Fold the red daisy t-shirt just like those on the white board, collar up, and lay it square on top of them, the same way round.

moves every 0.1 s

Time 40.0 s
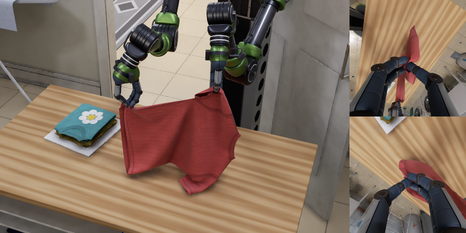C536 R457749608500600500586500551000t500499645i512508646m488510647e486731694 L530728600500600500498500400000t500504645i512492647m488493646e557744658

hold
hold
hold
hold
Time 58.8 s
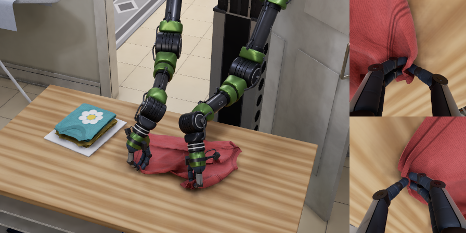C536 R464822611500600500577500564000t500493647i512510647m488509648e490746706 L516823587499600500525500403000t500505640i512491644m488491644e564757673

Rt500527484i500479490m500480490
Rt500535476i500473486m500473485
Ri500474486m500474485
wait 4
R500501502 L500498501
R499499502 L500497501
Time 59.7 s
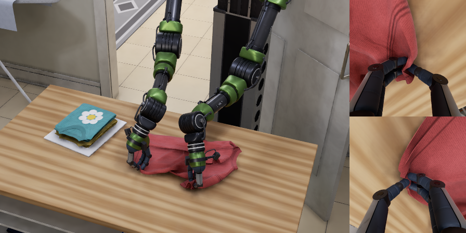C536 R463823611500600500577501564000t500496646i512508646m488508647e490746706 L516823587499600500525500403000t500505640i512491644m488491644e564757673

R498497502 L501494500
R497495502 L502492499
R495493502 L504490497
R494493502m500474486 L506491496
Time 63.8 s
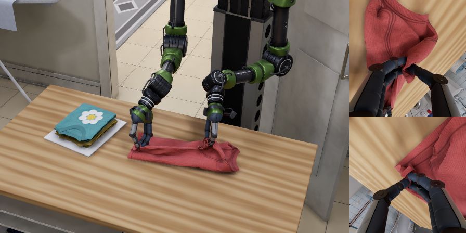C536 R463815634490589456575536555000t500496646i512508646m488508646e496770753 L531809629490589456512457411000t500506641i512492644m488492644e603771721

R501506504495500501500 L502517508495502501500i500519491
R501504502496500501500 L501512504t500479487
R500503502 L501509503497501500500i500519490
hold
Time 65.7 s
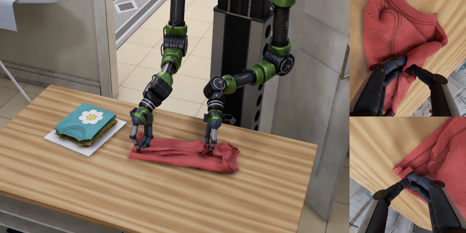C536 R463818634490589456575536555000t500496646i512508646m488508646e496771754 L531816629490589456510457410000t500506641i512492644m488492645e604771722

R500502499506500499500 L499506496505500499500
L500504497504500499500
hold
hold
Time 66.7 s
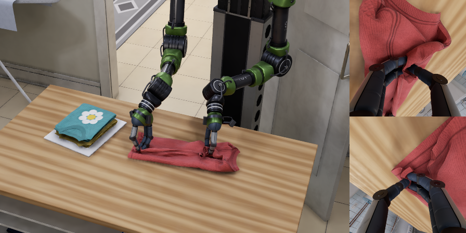C536 R463818634491591460575533557000t500496645i512508646m488508646e496770752 L531818628491591460509461408000t500506641i512492644m488492645e602771720

R500497501t500476500i500519500m500519500 L501496501t500523504i500480502m500481502
R500496501t500473501i500522501m500522501 L501496501t500526505i500479503m500479502
R500496501 L501496501t500518503i500485502m500485502
Rt500492500i500507500m500507500 Lt500506501i500494501
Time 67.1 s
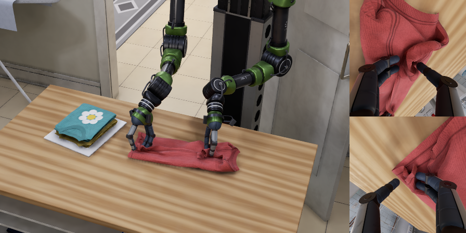C536 R463817634491591460575533557038t500471646i512527646m488527647e496770752 L531816628491591460509461408039t500529645i512473647m488473646e602771721

Rt500499500i500502500 Lm500498500
hold
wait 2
R501499501501499499500t500493500i500507500m500507500 L499499500501500500500t500507500i500493500m500493500
R501498500502499499500t500488500i500512500m500513500 L499498499502501499500t500512500i500488500m500488500
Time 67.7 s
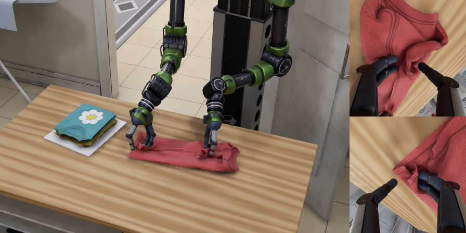C536 R463817634491591460575532558047t500467646i512532646m488531646e496770752 L531816628491592461509462408047t500533646i512468647m488468646e602771721

R502497500504499499500 L497497497504502498500
R502496499506498499500t500493500 L496496495506504498500t500507500
R503496499509497499500m500503500 L495495494509506497500
R503496499511497499500 L494495494511507496500
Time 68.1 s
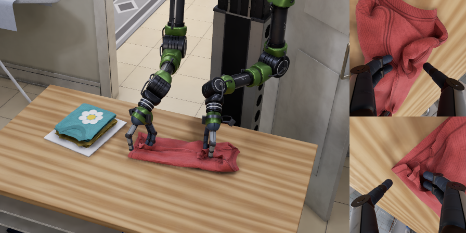C536 R464816634493594467574527562065t500458646i512540646m488541646e495769749 L530815627492595468504469405065t500542646i512460647m488460646e599772718

R503496500512496498500 L494494494513508495500
R504496500513496498500 L494495495514508494500
R503497501513496498500 L495496496514508494500
R503498501513496498500 L495498498514507495500
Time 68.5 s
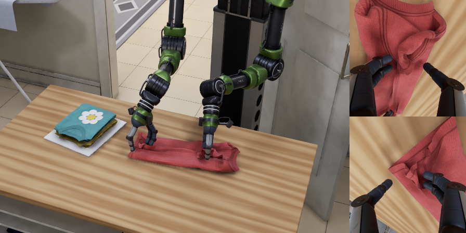C536 R465816634496598481572516568065t500458646i512540646m488541646e494768742 L528814625496599484494484401065t500542646i512460647m488459646e593772713

R503499501512497498500 L496500500515507495500
R503501502512497498500 L497501502516506496500
R502502502511498498500 L497502503517506496500
R503504503511498497500 L498503503516506496500
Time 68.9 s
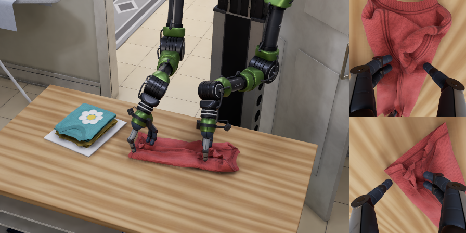C536 R466816635499600495570505572065t500458646i512540646m488541646e493765736 L527815626500600503486503401065t500542646i512460647m488459646e587771706

R503504503511498497500 L498502505515505497500
R503505505511498497500 L498501507513504497500
R504504506509498498500 L500500511509502498500
R504503509508498498500 L502500517506501499500
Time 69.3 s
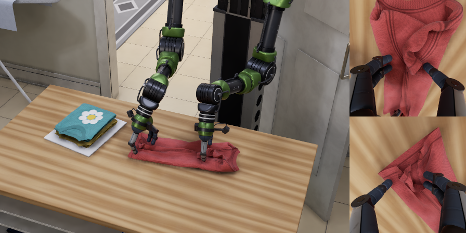C536 R467818636501600507568494573065t500458646i512540646m488541646e492763731 L526816628503599517482517403065t500542646i512460647m488459646e583770701

R505502513 L505500523
R506501517 L507499528502500500500
R506501520 L508499528
R506500518 L507499526501500499500
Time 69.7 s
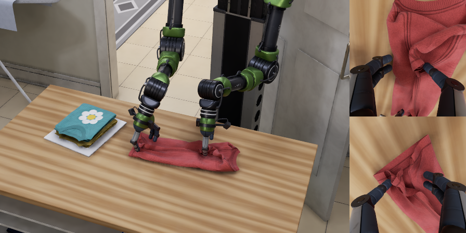C536 R468819642502599510567491574065t500458646i512540646m488541646e493764734 L528816637504598519482519404065t500542646i512460647m488459646e586771706

R504501515 L506500520
R503501510 L504500514
L502500508501500500500
hold
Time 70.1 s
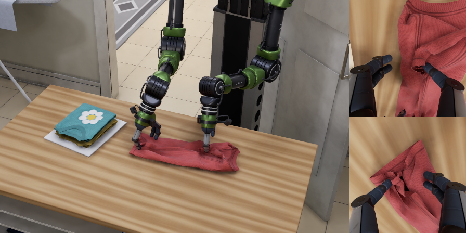C536 R469819645502600510567491574065t500458646i512540646m488541646e494766737 L529816641504598520482520404065t500542646i512460647m488459646e589772709

hold
hold
R500499499 L501499502
R499499497 L502499504
R498499493 L503499508
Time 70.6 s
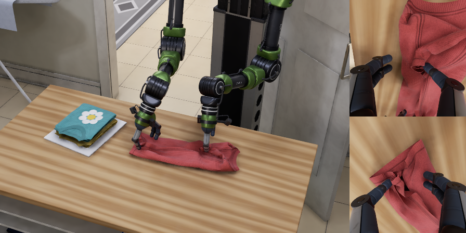C536 R469819644502599510567491574065t500458646i512540646m488541646e494766737 L529815642504598520482520404065t500542646i512460647m488459646e589772709

R497500490 L503500511
R497500487 L504500513
R497500486 L504499513
R497500486 L504499513
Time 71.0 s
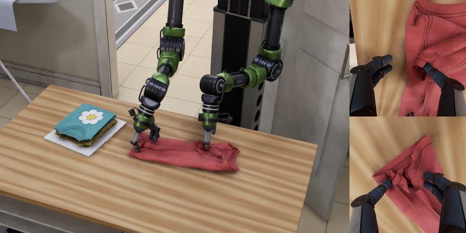C536 R468819640502599510567491574065t500458646i512540646m488541646e493764733 L531816645504598520482520404065t500542646i512460647m488459646e592772712

R497500487 L504500513
R497500487 L504500514
R497500487 L503499513
R498500489 L503499511
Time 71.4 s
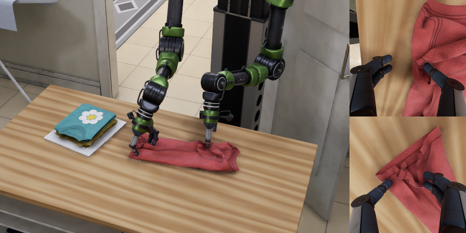C536 R467820635502599510567491574065t500458646i512540646m488541646e492762728 L532816649504598520482520404065t500542646i512460647m488459646e594772714

R498500492 L502499508
hold
R499499498 L501500503
hold
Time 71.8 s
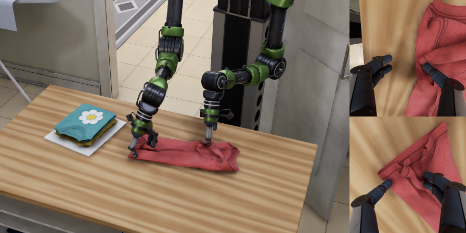C536 R467820633502599510567491574065t500458646i512540646m488541646e492760726 L532816651504598520482520404065t500542646i512460647m488459646e595772715

hold
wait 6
R501499502500499500500t500496500i500505500m500504500 L500498501t500504500i500496500m500496500
R502499504500498500500t500487500i500513500m500512500 L501495500499500500500t500510500i500490500m500490500
R502498505501497500500t500480500i500521500m500520500 L501489500
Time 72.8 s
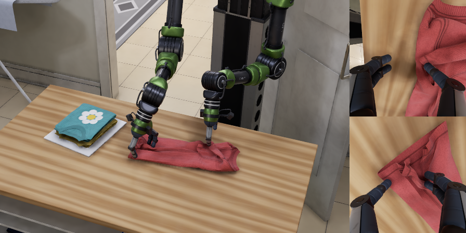C536 R467820633502599510567491574074t500454646i512545646m488545647e492761726 L532815651504598520482520404073t500546646i512456647m488456647e595772715

R502498505501497500500t500483500m500517500 L502484499498500500500m500493500
R502498504501497500500 L503482497497500501500
R502498504500497499500 L504484495497500501500
R502498505500497499500 L506489492497499501500
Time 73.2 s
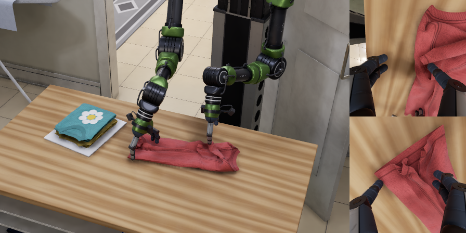C536 R467819634502599511564490576107t500437646i512562646m488561647e492761727 L533810650503598517482518403085t500552646i512450647m488449647e595772715

R502498505500497499500m500501500 L508494488496499501500
R502498505501497500500 L511497484496499501500
R501498505501497500500 L513499480496499501500
R501498505501497500500 L515500477496499501500
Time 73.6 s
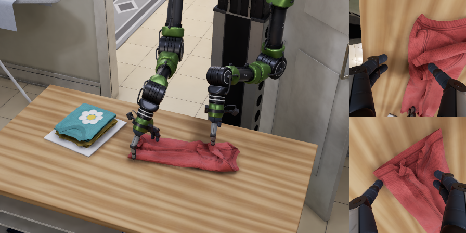C536 R468819636502599512561489579108t500437646i512562646m488562647e492762728 L536809645502599513483513402085t500552646i512450647m488449647e596772716

R501498505501497499500 L517500475496499500500
R502498505501497499500 L518500474495499500500i500499500
R502498505500497499500 L518499473495499500500
R501498505500497500500 L518500474495499501500
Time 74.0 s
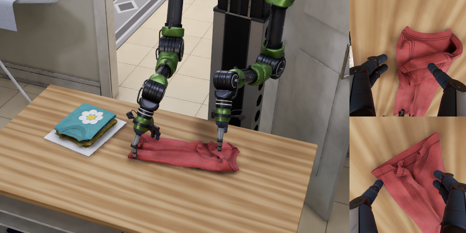C536 R468818637503599513558488580108t500437646i512562646m488562647e492762729 L542809636502600509484509402085t500552646i512450647m488449647e595772715

R501498505500497500500 L517500476496499501500
R501500504499498500500 L516501479496499501500
R501502503497499500500 L515502481496499501500
R500505503496500501500 L514508484495499501500
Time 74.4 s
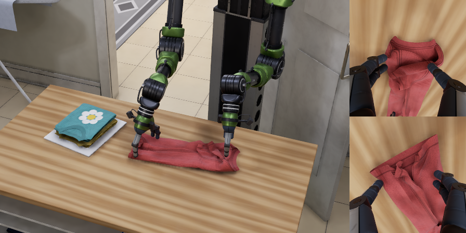C536 R469818638502599512556489582108t500437646i512562646m488562647e492763731 L548809628500600504485504401085t500552646i512449647m488449647e595772715

R500505503495500501500 L513515487496498501500
R500505503495500501500 L510522491
R501505502495500501500 L506525495498499500500
R501506502496500501500 L503524498
